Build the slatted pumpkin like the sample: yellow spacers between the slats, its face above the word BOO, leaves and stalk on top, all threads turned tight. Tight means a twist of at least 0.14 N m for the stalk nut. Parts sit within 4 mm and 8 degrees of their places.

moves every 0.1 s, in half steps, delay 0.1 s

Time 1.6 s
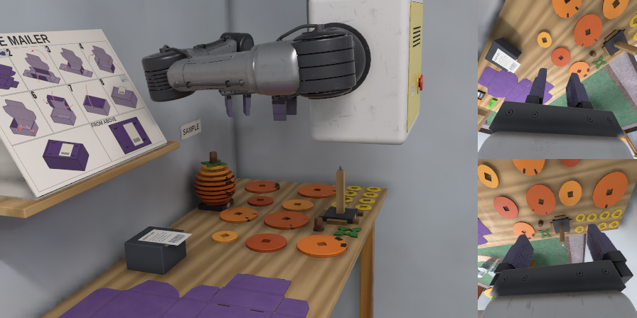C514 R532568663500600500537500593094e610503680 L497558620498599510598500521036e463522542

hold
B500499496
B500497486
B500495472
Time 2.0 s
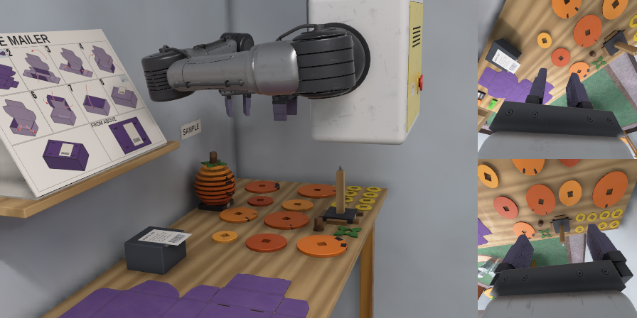C514 R533568664500600500538500592094e610503680 L497558621498599510598500521036e463522543

B500492457
B500490445
B501488435
B502487428
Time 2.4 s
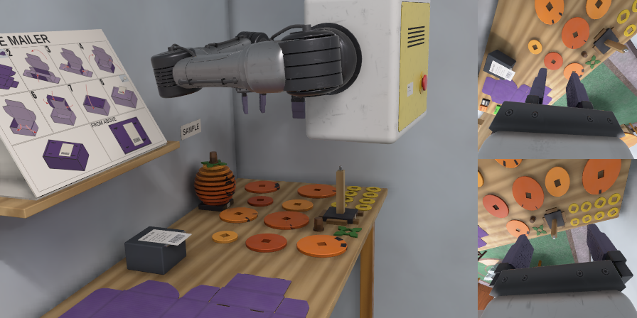C514 R552568670500600500550500587094e627503677 L510558632499599510600500508036e465522557

L500500500 B503486424
B503485422
B503486424
B504487429
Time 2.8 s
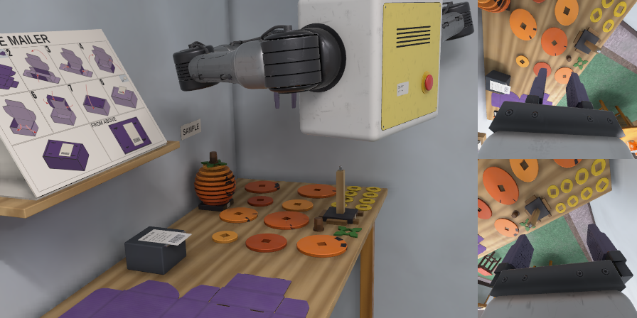C514 R583568677500600500568500574094e658503667 L535558648501599510599500486036e474522584

B505489436
B504491446
B503494458
B503496472
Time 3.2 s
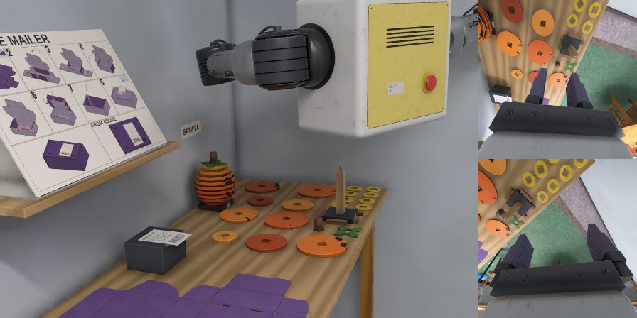C514 R608568677500600500579500561094e682503653 L556558657503599510595500469036e486522606

B501498487
hold
hold
hold
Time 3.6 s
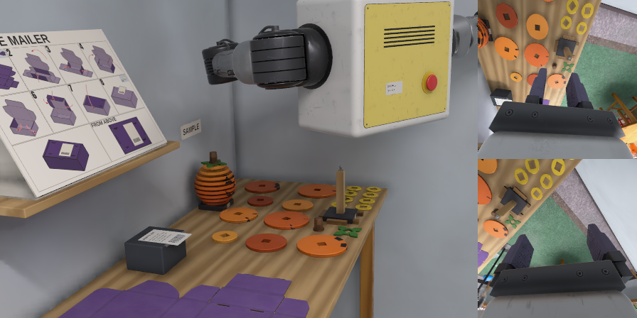C514 R613568676500600500582500558094e688503648 L560558658504599510594500465036e489522611

hold
hold
hold
hold
